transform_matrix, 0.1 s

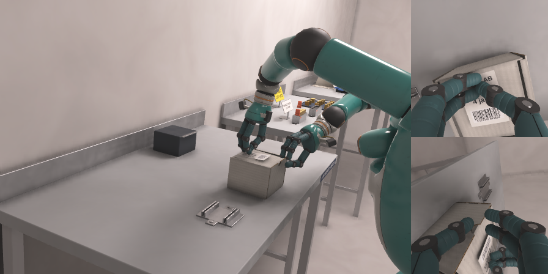R 377 -52 969, 41 79 -45, 25 38 89, 14, tips 0 -16 145, 12 15 146, -12 15 147. L 500 -67 971, 14 7 -99, -50 -86 -14, 0, tips 0 4 142, 12 -5 145, -12 -7 144. Base. Camera 227 1154 1355, 31 -91 -28, -93 -35 9
right matrix: -0.878 0.246 0.410 0.377 0.477 0.376 0.794 -0.052 0.041 0.893 -0.448 0.969; gripper: 0.014; thumb: 0.000 -0.016 0.145; index: 0.012 0.015 0.146; middle: -0.012 0.015 0.147
left matrix: 0.856 -0.497 0.144 0.500 -0.510 -0.857 0.074 -0.067 0.086 -0.137 -0.987 0.971; gripper: 0.000; thumb: 0.000 0.004 0.142; index: 0.012 -0.005 0.145; middle: -0.012 -0.007 0.144
base: 0.000 0.000 0.000

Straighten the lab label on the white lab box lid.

right matrix: -0.901 0.206 0.382 0.368 0.433 0.417 0.799 -0.056 0.005 0.885 -0.465 0.939; thumb: 0.000 -0.015 0.145; index: 0.012 0.016 0.147; middle: -0.012 0.015 0.146
left matrix: 0.850 -0.489 0.194 0.499 -0.511 -0.856 0.080 -0.067 0.127 -0.167 -0.978 0.967; thumb: 0.000 0.006 0.143; index: 0.012 -0.006 0.145; middle: -0.012 -0.006 0.145
